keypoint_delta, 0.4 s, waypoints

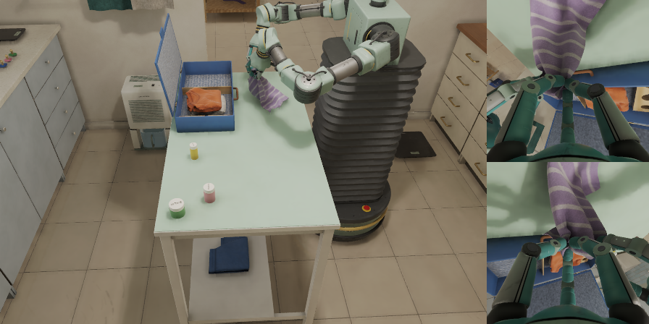R 50 860 1635, -19 90 -39, -25 -43 -87, 5, tips 0 -11 146, 10 5 146, -8 4 147. L 49 858 1557, -19 90 40, 11 42 -90, 5, tips 0 2 146, 12 -8 146, -13 -8 144. Base. Camera 1855, 0 66 75, 100 1 0

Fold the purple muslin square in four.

R492498457502498492507502501t500507497i490495494m511494494 L501498457495498502494502493t500494497i491506496m505503498 B500500500
